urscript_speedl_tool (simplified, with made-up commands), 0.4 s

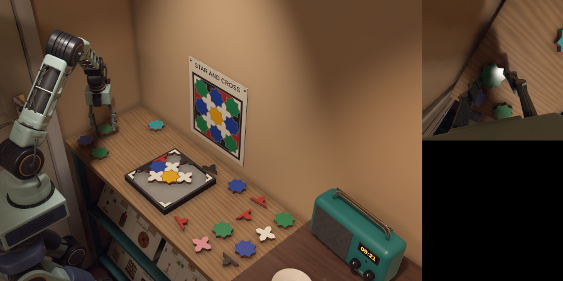R -433 1200 1614, 1 100 1, 100 -1 3, 65. Base. Camera 1241, 0 62 78, 100 0 0

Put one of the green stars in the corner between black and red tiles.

speedl(in_tool([0.000, 0.002, -0.085, 0.01, 0.00, -0.27]), a=5)
rq_move(153)
set_base([0.000, 0.000, 0.000])
